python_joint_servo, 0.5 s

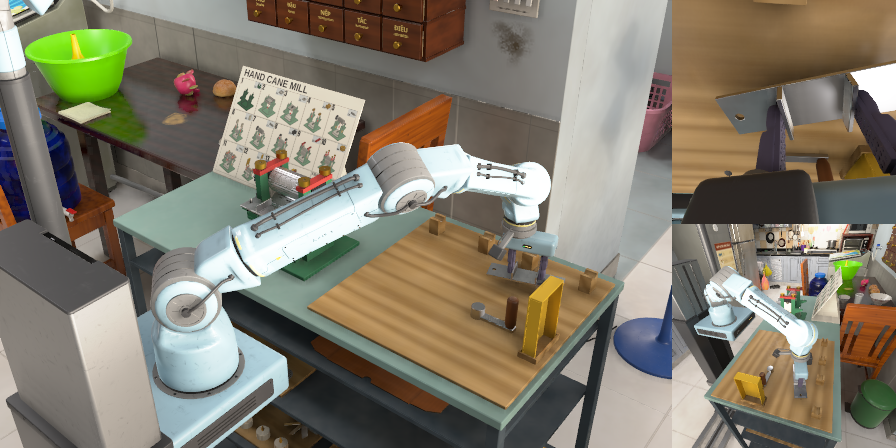R joints 41 62 29 60 -50 76 -50, 650 -313 56, -1 0 -100, 27 -96 0, 51. Torso joints 544. Base. Camera -562 -893 955, 64 57 -52, 65 -76 -3
arm.servo_j([0.710, 1.077, 0.514, 1.054, -0.880, 1.333, -0.864])
arm.gripper.move(0.051)
torso.move(0.544)
base.move(0.000, 0.000, 0.000)

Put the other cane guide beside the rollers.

arm.servo_j([0.715, 0.910, 0.682, 1.369, -0.950, 1.267, -1.259])
arm.gripper.move(0.042)
